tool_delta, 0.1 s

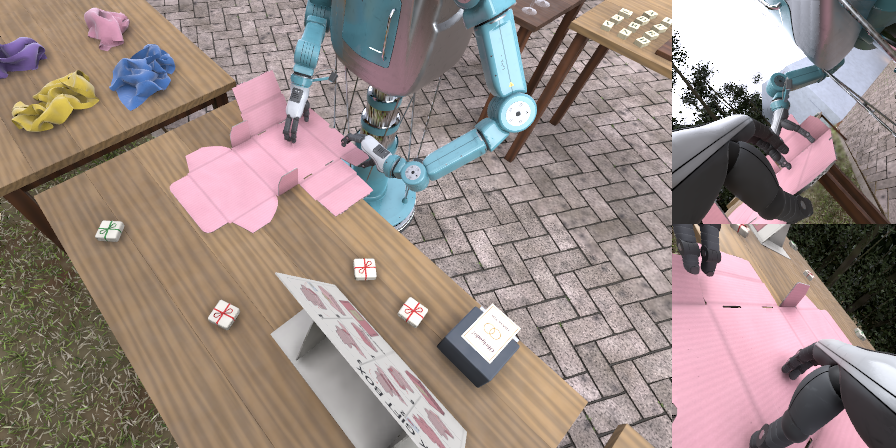R -79 869 936, 2 100 6, -41 7 -91, 83, tips 16 -2 125, 21 96 125, 4 96 125. L 92 852 821, -55 71 44, 56 70 -45, 63, tips 15 -7 124, 21 -85 126, 4 -85 126. Base. Camera 1669, 4 83 55, 100 -4 0

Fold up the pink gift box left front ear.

R500498505502500500499t499500500m501499501 L502472489500500500499t501499500i500500500m500501500
